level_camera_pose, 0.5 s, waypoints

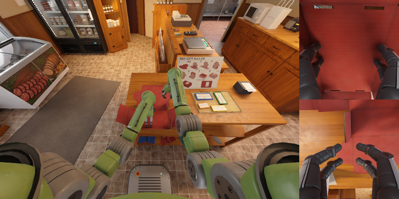R 155 632 539, 0 98 17, -100 0 2, 29, tips 18 -23 146, 18 23 146, -18 23 146, -18 -23 146. L -6 721 382, 1 100 0, 2 0 100, 120, tips 18 68 147, 18 -68 147, -18 -68 147, -18 68 147. Base. Head 0 52. Camera 1596, 0 78 62, 100 0 0
R539658385500598517400500502029t500500500i500500500m500500500r500500500 L498680345501600500502500600120t500500500i500500500m500500500r500500500 B500500500 E500500

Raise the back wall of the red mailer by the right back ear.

R539667385500598517400500502018t500507500i500495500m500495500r500505500 L498683345500600500501500600105t501500500i500507502m500501500r500500501
